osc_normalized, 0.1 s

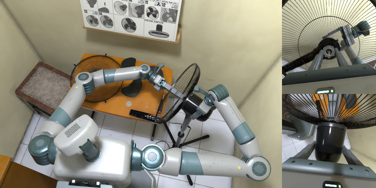R 382 -476 983, 12 15 -98, 82 -57 1, 108. L 445 -383 988, -56 -83 -2, -27 17 95, 49. Base. Camera -163 -246 2259, 43 6 -90, 8 -100 -3

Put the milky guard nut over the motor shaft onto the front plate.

[0.000, 0.000, 0.000, 0.000, 0.000, 0.000, -0.53, -0.008, -0.010, 0.000, 0.000, 0.000, 0.000, 0.29, 0.000, 0.000, 0.000]
